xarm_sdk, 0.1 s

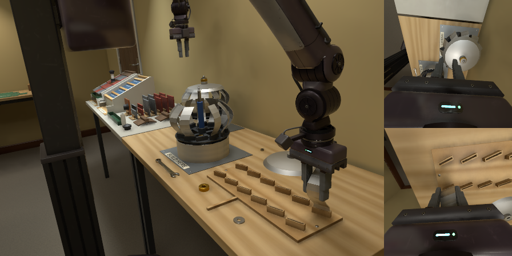R 377 -507 840, 6 2 -100, 1 100 2, 34. L 496 356 1132, -1 0 -100, 100 0 -1, 22. Base. Camera -114 -897 1183, 42 86 -29, 88 -46 -8
right.set_servo_cartesian([376.5, -507.5, 840.1, 178.9, 3.2, 179.5])
right.set_gripper_position(261)
left.set_servo_cartesian([496.4, 356.1, 1131.9, -179.7, 0.2, 89.8])
left.set_gripper_position(166)
base.move(0.0, 0.0, 0.0)

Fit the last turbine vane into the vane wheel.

right.set_servo_cartesian([373.6, -497.5, 856.5, 178.8, 3.2, 181.2])
right.set_gripper_position(169)
left.set_servo_cartesian([495.6, 355.9, 1132.5, -179.7, 0.2, 89.8])
base.move(0.1, 0.0, 0.0)
